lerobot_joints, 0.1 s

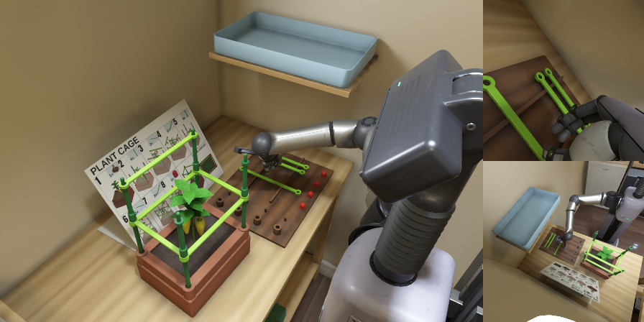R joints 101 70 59 92 -122 -83 115, 475 -446 839, 0 0 -100, 6 -100 0, 15, tips 13 26 104, 20 53 105, 5 53 106, -8 33 55. Torso joints 737. Base. Camera 87 392 1657, 39 -65 -65, -85 -52 1
{"j1.pos": 100.7, "j2.pos": 70.3, "j3.pos": 59.3, "j4.pos": 91.6, "j5.pos": -122.5, "j6.pos": -82.9, "j7.pos": 114.8, "grip.pos": 18, "thumb_x.pos": 12.5, "thumb_y.pos": 25.6, "thumb_z.pos": 104.2, "index_x.pos": 19.5, "index_y.pos": 53.1, "index_z.pos": 105.1, "middle_x.pos": 5.2, "middle_y.pos": 53.0, "middle_z.pos": 105.6, "ring_x.pos": -8.0, "ring_y.pos": 33.2, "ring_z.pos": 55.5, "t1.pos": 737.3, "forward.pos": 0.0, "left.pos": 0.0, "turn_left.pos": 0.0}

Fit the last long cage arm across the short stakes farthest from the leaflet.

{"j1.pos": 97.0, "j2.pos": 67.9, "j3.pos": 59.3, "j4.pos": 87.3, "j5.pos": -121.3, "j6.pos": -81.2, "j7.pos": 118.7, "grip.pos": 18, "thumb_x.pos": 12.6, "thumb_y.pos": 25.6, "thumb_z.pos": 104.2, "index_x.pos": 19.6, "index_y.pos": 53.1, "index_z.pos": 105.1, "middle_x.pos": 5.2, "middle_y.pos": 53.1, "middle_z.pos": 105.6, "ring_x.pos": -8.0, "ring_y.pos": 32.4, "ring_z.pos": 55.0, "t1.pos": 736.5, "forward.pos": 0.0, "left.pos": 0.0, "turn_left.pos": 0.0}
